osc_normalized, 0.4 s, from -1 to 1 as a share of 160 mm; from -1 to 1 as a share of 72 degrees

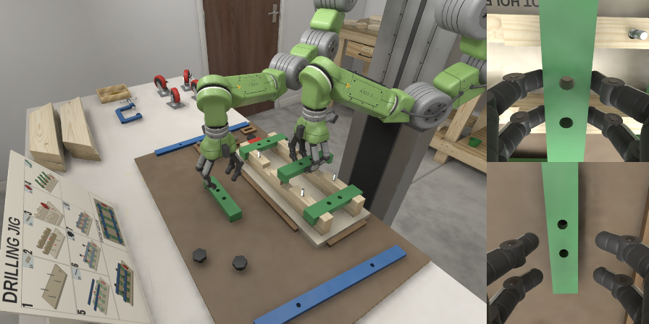R 595 -45 963, 0 0 -100, -100 0 0, 48, tips 19 -32 146, 18 32 146, -18 32 146, -18 -32 146. L 369 59 990, 0 1 -100, 0 100 1, 31, tips 18 22 146, 18 -25 146, -18 -24 146, -18 23 146. Base. Camera 845 507 1481, -40 -68 -61, -86 52 -1

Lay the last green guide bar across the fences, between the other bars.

[0.017, 0.024, -0.009, -0.002, 0.003, 0.000, 0.23, 0.000, 0.000, 0.000, 0.000, 0.000, 0.000, 0.000, 0.000, 0.000, 0.000, 0.000, 0.000, 0.018, 0.022, -0.008, -0.001, 0.002, 0.000, 0.75, 0.000, 0.000, 0.000, 0.000, 0.000, 0.000, 0.000, 0.000, 0.000, 0.000, 0.000, 0.000, 0.005, 0.006, 0.001]
